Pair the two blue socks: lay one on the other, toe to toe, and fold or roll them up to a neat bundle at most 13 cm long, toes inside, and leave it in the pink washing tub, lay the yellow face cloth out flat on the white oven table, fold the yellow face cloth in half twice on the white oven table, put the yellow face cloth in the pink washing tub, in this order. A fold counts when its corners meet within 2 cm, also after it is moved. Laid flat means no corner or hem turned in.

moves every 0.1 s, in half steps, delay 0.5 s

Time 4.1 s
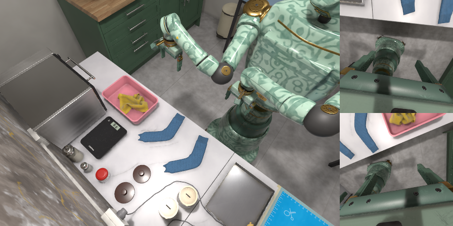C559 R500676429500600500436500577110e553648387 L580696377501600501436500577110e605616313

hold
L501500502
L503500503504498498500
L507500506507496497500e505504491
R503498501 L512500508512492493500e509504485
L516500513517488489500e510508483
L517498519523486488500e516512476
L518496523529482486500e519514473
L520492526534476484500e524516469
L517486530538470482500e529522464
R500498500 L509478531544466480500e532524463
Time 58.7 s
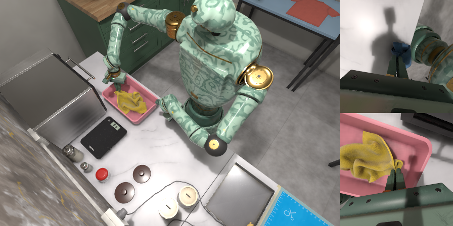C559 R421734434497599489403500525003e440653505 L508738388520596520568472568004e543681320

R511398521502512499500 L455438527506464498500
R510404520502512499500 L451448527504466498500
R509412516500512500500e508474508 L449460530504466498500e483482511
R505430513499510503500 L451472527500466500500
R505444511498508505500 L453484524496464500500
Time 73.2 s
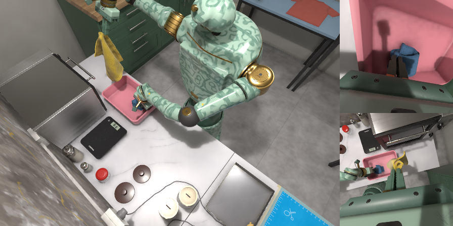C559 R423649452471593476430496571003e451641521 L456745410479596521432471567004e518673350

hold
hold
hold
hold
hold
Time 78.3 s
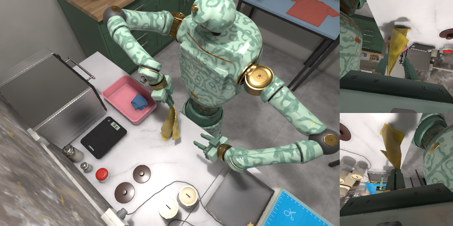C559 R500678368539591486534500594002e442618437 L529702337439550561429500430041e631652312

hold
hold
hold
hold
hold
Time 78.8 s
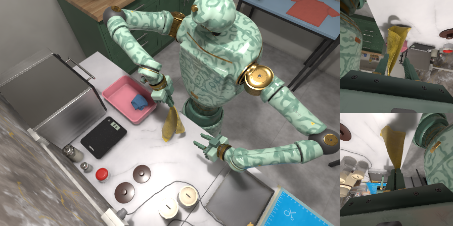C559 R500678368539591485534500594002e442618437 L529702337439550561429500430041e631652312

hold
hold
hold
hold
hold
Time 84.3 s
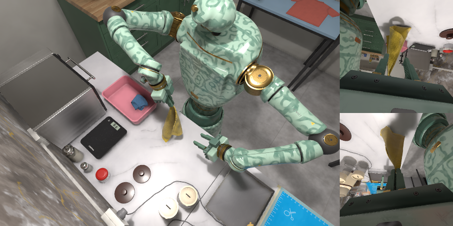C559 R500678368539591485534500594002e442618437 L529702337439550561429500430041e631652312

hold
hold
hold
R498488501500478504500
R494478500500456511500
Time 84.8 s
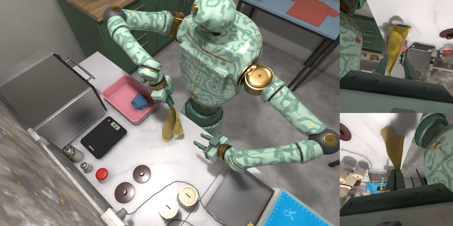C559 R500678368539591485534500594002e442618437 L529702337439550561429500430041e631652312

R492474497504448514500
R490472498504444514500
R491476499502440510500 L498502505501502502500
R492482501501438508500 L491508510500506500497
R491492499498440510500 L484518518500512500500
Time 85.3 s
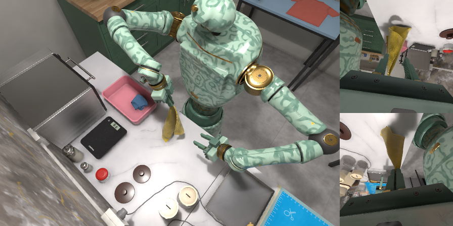C559 R499677368539591488528501596002e443618436 L529702337439550561429500430041e631652312

R492502497494440511500 L478526524500520500500
R492506497496440510500 L475528528500522500500
R491508499498442510500 L475528528500522500500
R493508499497446508500e507518480 L477528527500520500500
R495506498499454507500e507520480 L479524524500516500500
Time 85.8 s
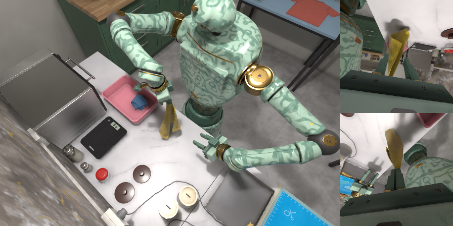C559 R497670367530595507473501596002e448618427 L529703338440550563427500431040e630653311

R498502501500474504500 L488514514497510499497e472506490
R501500502501492502500 L497502503498504501497e490496496
R501498502500498500500 L501498502500500500500
hold
L500500500
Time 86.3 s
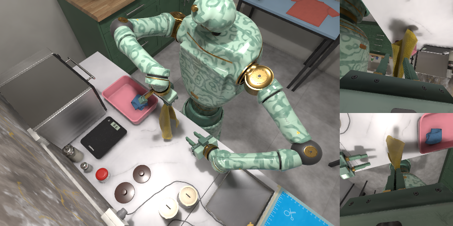C559 R494672367515598515426501567002e451621421 L522711345454549574415500447038e616660304

hold
hold
hold
hold
hold
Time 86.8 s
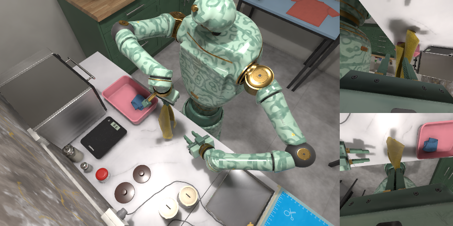C559 R494673367512598517418500557002e452622419 L520713347457550575413500451035e612661303

hold
hold
hold
hold
hold
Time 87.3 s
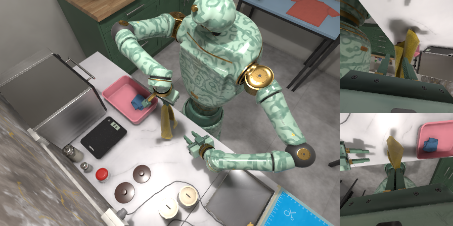C559 R494673366512598517418500557002e452622419 L520713347457550575413500451035e612661303

hold
hold
hold
hold
hold
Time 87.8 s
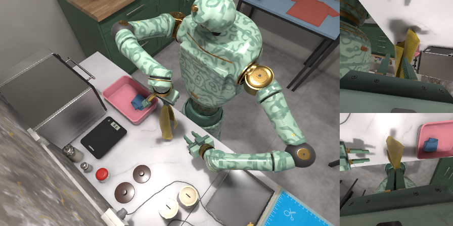C559 R494673366512598517418500557002e452622419 L520713347457550575413500451035e612661303

hold
hold
hold
hold
hold
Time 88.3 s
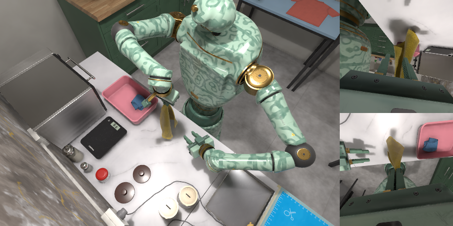C559 R494673366512598517418500557002e452622419 L520713347457550575413500451035e612661303

hold
hold
hold
hold
hold
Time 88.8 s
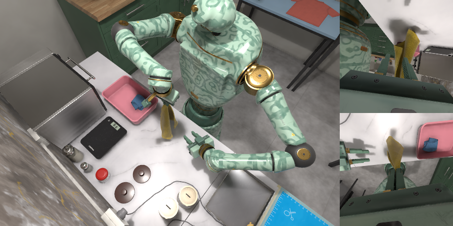C559 R494673366512598517418500557002e452622419 L520713347457550575413500451035e612661303

R497488499494486502500
R494478496490472506500
R493474494486466508500
R493476494486466508500
R493482494490470506500
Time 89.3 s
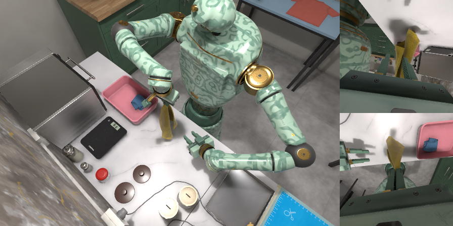C559 R494673366512598517418500557002e452622419 L520713347457550575413500451035e612661303

R494488496493472503500
R497496497496474502500
R497500497498478501500
R497500497498478501500
R497500497498478501500
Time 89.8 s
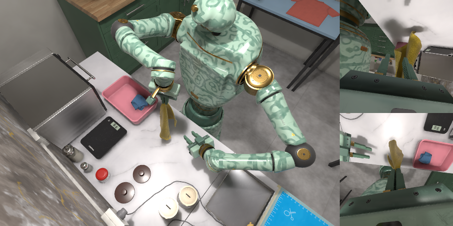C559 R492667365503600508406500534002e452621420 L520713347457550575413500451035e612661303

R497502497498478501500
R497504497498480501500
R499508498501484502500
R501514502503490501500e499522492
R501522502506494500500e499524492
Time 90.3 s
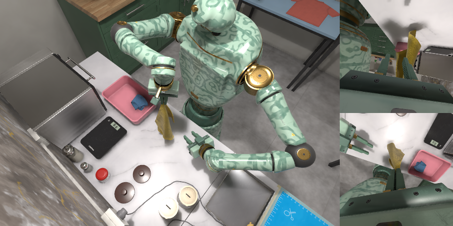C559 R491667364501600504401500512002e451623420 L520713347457550575413500451035e612661303

R501526502506498500500
R506528504506500500500 L500502504
R512528508507500497500 L498508510
R515524511508500494500 L496514517
R519518514505500491500 L494520522
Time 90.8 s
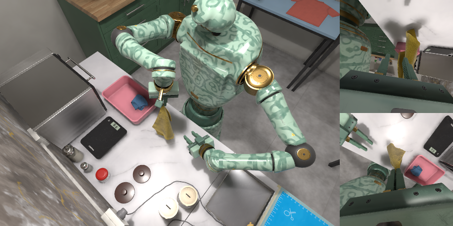C559 R490670363500600505400500497002e450628418 L520713347457550575413500451035e612661303

R524516516504500490500 L492522523
R521514515504500490500 L492520523
R513508510503500492500 L495514515
hold
hold
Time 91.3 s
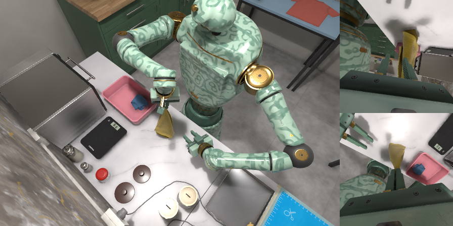C559 R493677365503599512400503497002e451632416 L519715349457550576413500451035e611662303

hold
hold
hold
hold
hold
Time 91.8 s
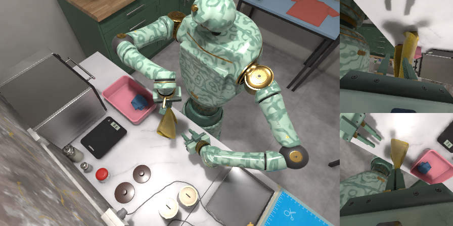C559 R496680368509599515400510497002e450635417 L518719353457550575413500451035e608665303

hold
hold
hold
hold
hold
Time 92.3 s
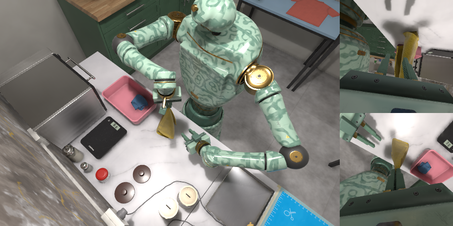C559 R496680368509599515400509497002e450635417 L518719353457550575413500451035e608665303

hold
hold
hold
hold
hold
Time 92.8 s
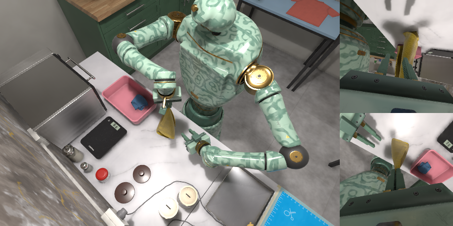C559 R496680368509599515400509497002e450635417 L518719353457550575413500451035e608665303

hold
hold
hold
hold
hold
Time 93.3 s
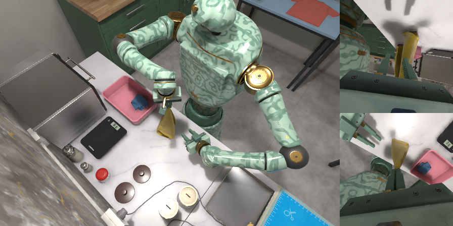C559 R496680368509599515400509497002e450635417 L518719353457550575413500451035e608665303

hold
hold
hold
L493508514500502500500
L487518525500504500500
L481526534500504500500
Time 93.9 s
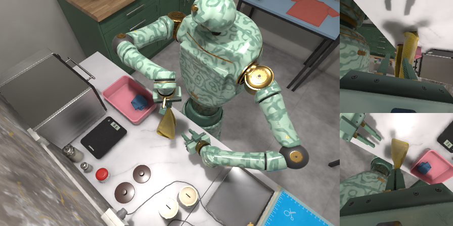C559 R496680368509599515400509497002e450635417 L518719353457550575413500451035e608665303

L481528538500504500500
L482524536500504500500
L485520528498504501500
L493510514
L500502504
hold
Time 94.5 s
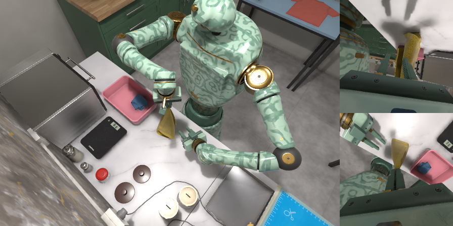C559 R496680368509599515400509497002e450635417 L515724359460550577412500453035e604668302

hold
L492510512
L484518524
L484520528
L485520528
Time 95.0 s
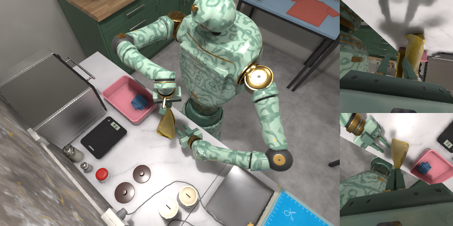C559 R496680368509599515400509497002e450635417 L512727363461550577411500455035e598672303

L487518527
L489516526
L489514526
L488514522500500500489
L491508515
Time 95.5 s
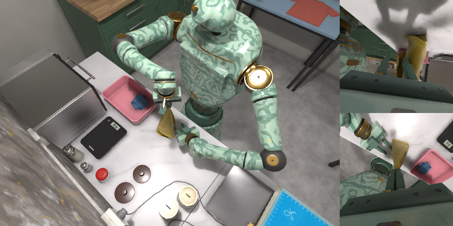C559 R496680368509599515400509497002e450635417 L509731368461550577411500455035e594674303

L495502504500500500488
L496500500
L496500500500500500488
L496500500
hold
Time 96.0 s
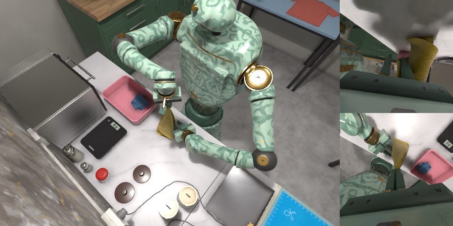C559 R496680368509599515400509497002e450635417 L506735375461550577411500455024e588679304

L499498498
hold
hold
hold
hold
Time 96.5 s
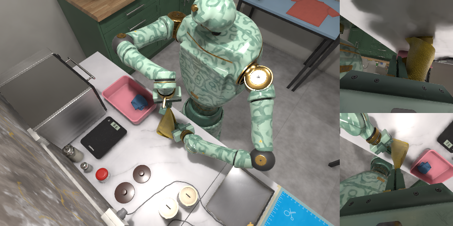C559 R496680368509599515400509497002e450635417 L504736375461550578411500455003e586679305

hold
hold
hold
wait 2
R485502491497510503500 L495484476485504506500e495470487
R469504483492522508500 L487466453471508514500e495444478
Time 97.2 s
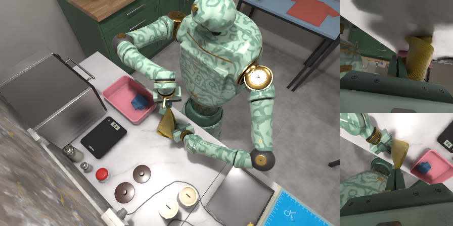C559 R496680368509599515400509497002e450635417 L504736375461550578411500455003e586679305

R457506479490530506500 L484458440463510515500
R451508477488534507500 L482452432458514518500
R451510475488534507500e486512514 L481448428455516517500
R451508475487534505500e488516512 L481450428456518514500
R451508475485534506500 L481450428457520511500
R450508473485536506500 L481448428455520512500
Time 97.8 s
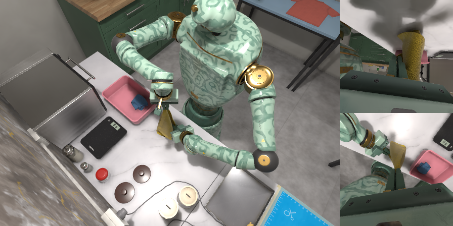C559 R492680365507599511401506508002e449635418 L502731368460558571409488460003e586673302

R450508473486536504500 L483448427456522509500
R451508475486534502500 L483448427456524508500
R451508475486534502500 L481448428457524505500
R451506475486534502500 L481448428458524502500
R451506475485534500500 L483448427457524501500
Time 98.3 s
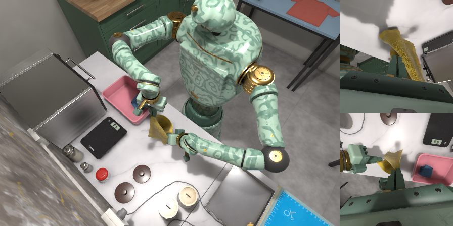C559 R478683358502600498408503540002e445638422 L497717347461578549408463486003e585657299

R451508475482536499500 L485446426456526499500
R451508475482534499500e492522508 L485446426457526496500
R453506476484532498500e494522507 L484448429460526493500
R458506478486530497500 L485454437465524493500
R467504483488524498500 L488462451471520493500
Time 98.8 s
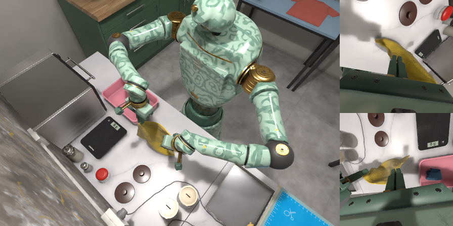C559 R463686350497599485426508567002e443641425 L492703327465591522411460523003e583645298

R481502491493514499500 L496478474483510496500
L501492493
L502498499
hold
hold
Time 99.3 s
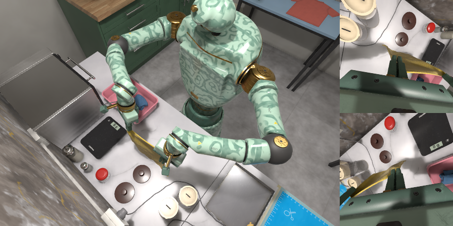C559 R451689344493596474451520585002e441646427 L488690307471596495420479556003e576635300

hold
hold
hold
hold
hold
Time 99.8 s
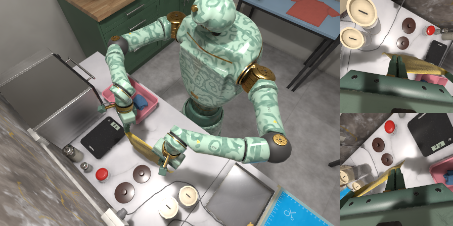C559 R449689343492596472454522586002e441646428 L487688305472596492421482558003e575633301

hold
hold
hold
hold
hold
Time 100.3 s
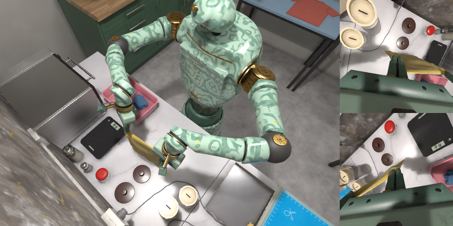C559 R449689343492596472454522586002e441646428 L487688305472596492421482558003e575633301

hold
hold
hold
hold
hold
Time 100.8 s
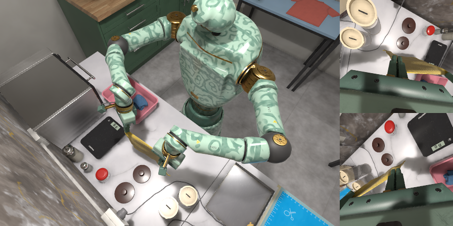C559 R449689343492596472454522586002e441646428 L487688305472596492421482558003e575633301

hold
hold
hold
hold
hold
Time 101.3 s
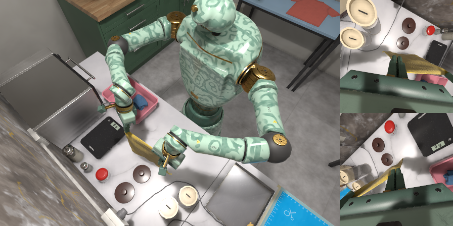C559 R449689343492596472454522586002e441646428 L487688305472596492421482558003e575633301

hold
hold
hold
hold
hold
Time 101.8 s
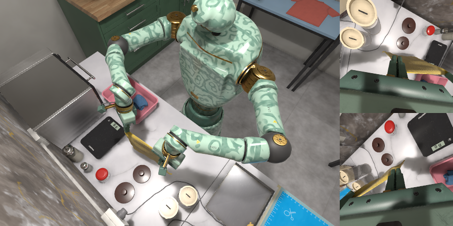C559 R449689343492596472454522586002e441646428 L487688305472596492421482558003e575633301

hold
hold
hold
hold
hold
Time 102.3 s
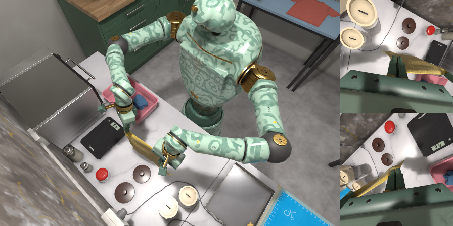C559 R449689343492596472454522586002e441646428 L487688305472596492421482558003e575633301

R505520507500500506500 L507520506496500500500
R511540511500502511500 L513542510491500499500
R516550517500502511500 L518552516489498500500
R521550524499502509500 L523552523491498499500
R529550533500502506500 L533552532495498498500
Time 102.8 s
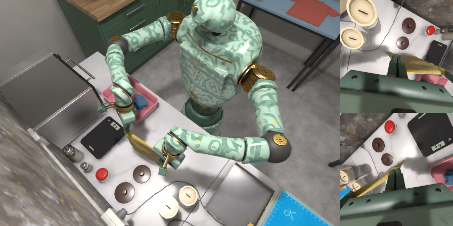C559 R449689343492596472454522586002e441646428 L487688305472596492421482558003e575633301

R538550540 L540550540
R542550543503500501500 L544550544499500498500
R542550543503500503500 L544550544499500498500e510512498
R543550545503502503500 L544552544498500496500
R543550545 L544550543497500497500
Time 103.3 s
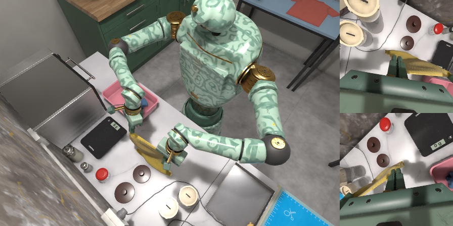C559 R453701347484595472454518587002e439651430 L491700309473595484420487558003e576637300

R542550543503502501500 L544550543
R542550543 L544548543498500496500
R542550543503500501500 L544550543498498496500
R540550544503502503500 L542550543
R541548541 L542548543497500497500
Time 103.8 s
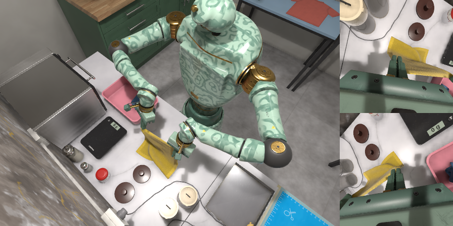C559 R465715359482595474454516587002e438657434 L503714321474595482419489558003e579641299

R544550543 L544550544
R542550543503500501500 L544550543497500497500
R539548542503502503500 L543548541
R535544537 L538542539499500498500
R533538532 L533536534
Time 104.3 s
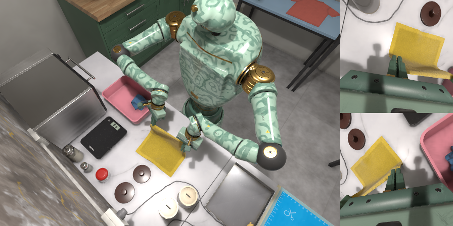C559 R476729371480595476455513588002e438665436 L515728333476595480418492557003e579649299

R527532528 L529532529e506546508
R524528527 L526530526e510548509
R525528524 L525528524e514546512
R522524521 L524524521e518544512
R512514514 L514514514e512528508
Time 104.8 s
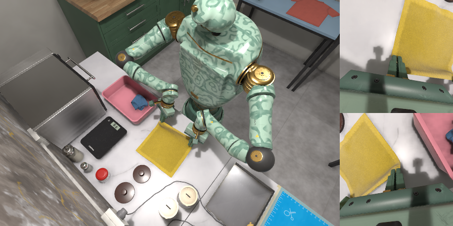C559 R487742382478595478455511589002e442674435 L526741344478595478418494557003e575660300

hold
hold
hold
R504500505503500497511 L506500504502500495510
R508500508508500492524 L509500507507500491523
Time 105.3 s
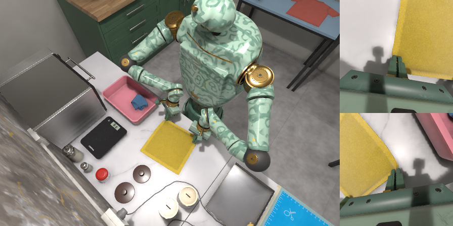C559 R494749389478595478455510589002e445681435 L532748351478595478418494557003e578673303

R508498510510500492500 L508498510510500492500
R508494510511500491500 L508494510511500491500
R509478511517500484500 L510476509516500482500
R506460510524496479500 L508458508521504478500
R502458504518472486500 L503458507517522484500
R498468496508446494503 L499468503508542492504
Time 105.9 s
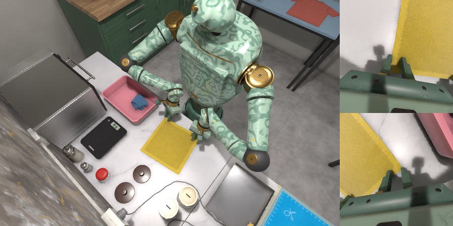C559 R495750390481596480455509589026e445681436 L533749352481596480418496557026e578673303

R495478493504434498500e492494512 L497478499503552497500
R492484492502432499500 L495484498502554499504
R491488493500432500500 L495486498501554502500
R492486490500432500504 L496486500501554502500
R492486490499432503500 L496486500501554502500
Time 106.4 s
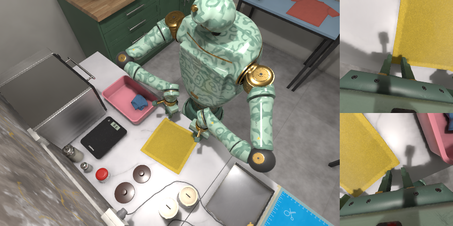C559 R496743391495600494448502585026e442675435 L535742354494600496422498562026e579665301

R492486492498432501500 L495486498499554503504
R492484492498432501500 L495486498500554504500
R491486493496432502503e496502512 L496486500500554504500
R490486491496432502500e496506512 L497484499500554504500
R492486490496432502500 L497484497500554504503
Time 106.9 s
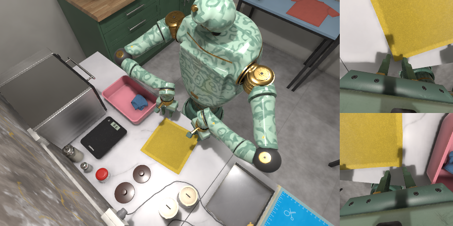C559 R494737389502600494405504531033e439672439 L534736354493600501467497595031e582661299

R492486490494432502500 L495486498500554504500
R492486492494434502504 L495486498498552505500
R493486494494438502500 L495486498498550505500
R493488494494446502500 L497488499500542504500
R497494497496468500500 L498494501499524503500
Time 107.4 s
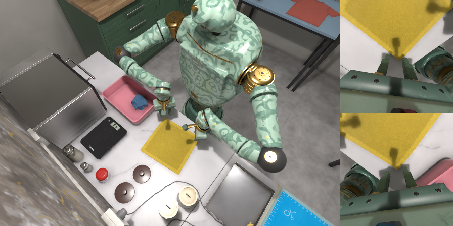C559 R492734387506600493404504473036e438672441 L533733353491599504514497599035e585658299

R500498500498490501500 L500498500498508501503
hold
R502498499500500500500
hold
R500500500
